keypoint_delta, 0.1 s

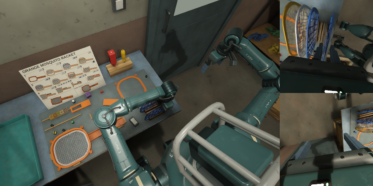R 418 664 511, 0 100 0, -87 0 -48, 110. L 147 800 328, -1 100 2, 48 2 -88, 24. Base. Camera 989, 3 89 46, 100 -3 0

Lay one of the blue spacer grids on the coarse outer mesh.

R500500500 L500500500489499521512500479 B500500500
